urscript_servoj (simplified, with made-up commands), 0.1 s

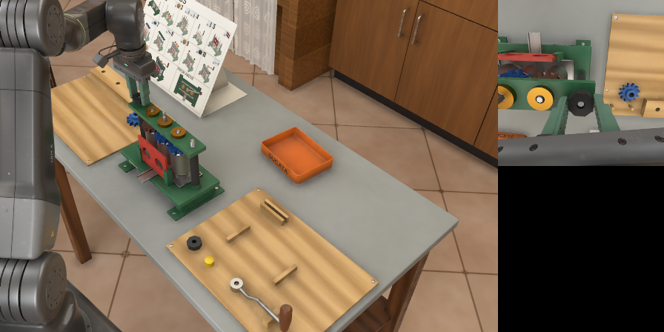R joints -38 45 61 0 73 -143, 576 317 198, 0 0 -100, -1 100 0, 35. Torso joints 443. Base. Camera -77 -621 994, 55 48 -68, 66 -75 1
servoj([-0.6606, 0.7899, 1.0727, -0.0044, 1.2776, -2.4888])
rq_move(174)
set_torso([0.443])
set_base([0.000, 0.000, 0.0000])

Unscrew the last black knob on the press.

servoj([-0.6636, 0.7885, 1.0749, -0.0043, 1.2761, -2.8742])
rq_move(151)
